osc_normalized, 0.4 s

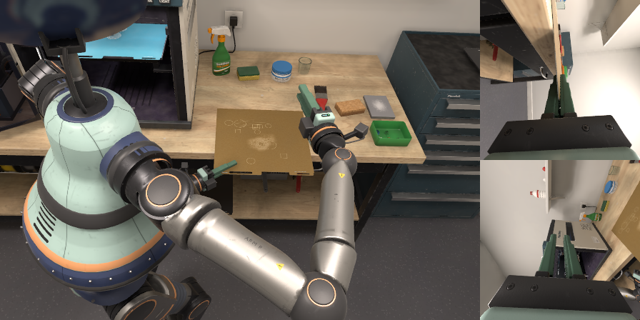R 467 -204 957, 55 83 0, 0 1 -100, 14. L 471 15 515, 98 -17 0, 0 -1 100, 1. Camera -155 -569 1488, 50 44 -74, 70 -71 5

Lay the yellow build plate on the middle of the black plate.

[0.000, 0.000, 0.000, 0.000, 0.000, 0.000, 0.64, -0.002, -0.002, 0.032, 0.007, -0.008, -0.001, 1.00]
